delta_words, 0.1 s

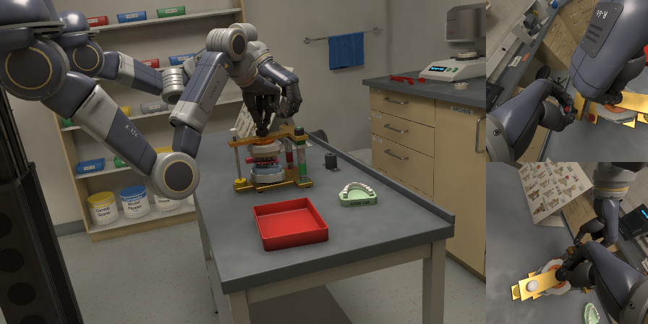R 15 226 976, 1 100 1, 56 -1 83, 0, tips 14 45 123, 22 48 125, 5 48 124, -10 43 56, -22 42 51. L 81 217 1044, 0 100 0, -83 0 56, 14, tips 15 -32 124, 25 -60 126, 7 -62 126, -10 -42 56, -22 -41 51. Base. Camera 393, -4 31 95, 99 13 0

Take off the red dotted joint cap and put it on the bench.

R right 1 down 6 near 2 tipnear 1 tipleft 1t503511493i500498497m501500497r500499502l501499502 L right 2 up 6 away 1 tipaway 0 close 14t503476491i497514495m499514494r500500500l501501500 B500500500
